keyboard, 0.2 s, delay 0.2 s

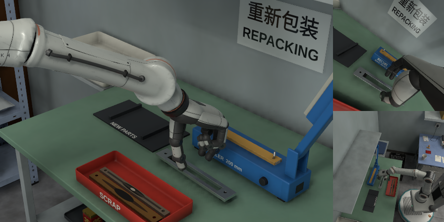R 69 723 1088, 1 100 1, 77 -1 64, 55, tips 21 29 177, 34 104 178, 9 105 178, -14 57 94, -30 55 84. Base. Camera 791, 0 48 88, 100 0 0

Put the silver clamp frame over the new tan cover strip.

-
